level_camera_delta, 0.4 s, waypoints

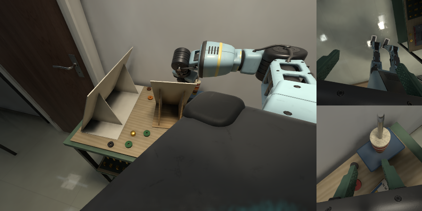R 159 422 576, 33 86 39, 76 1 -65, 47. L -312 169 -112, 0 100 0, 70 0 72, 110. Base. Head -46 46. Camera 557, 0 71 70, 100 0 0

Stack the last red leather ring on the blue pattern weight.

R440564516495555506500 L500500500 B500500500
